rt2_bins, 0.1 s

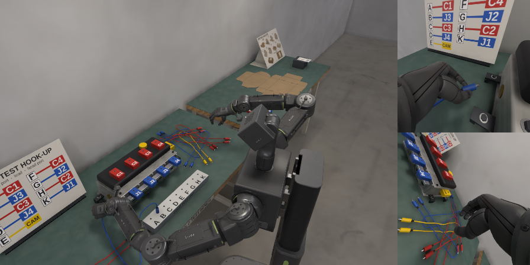R 381 -430 237, 30 -12 -95, 92 29 26, 25, tips 12 20 104, 18 58 106, 3 58 106, -10 59 102, -23 60 92. L 719 182 58, 33 -51 -79, -84 -54 0, 4, tips 14 -28 104, 13 -50 104, 6 -38 53, -8 -35 47, -18 -35 43. Base. Camera -24 873 1137, 30 -76 -58, -93 -37 1

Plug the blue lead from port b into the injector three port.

0 128 128 128 128 128 128 174 128 128 128 128 128 128 128 128 128 128 128 128 128 128 128 128 128 138 131 126 125 255 128 128 128 128 128 128 128 128 128 128 128 128 128 128 128 128 128 128
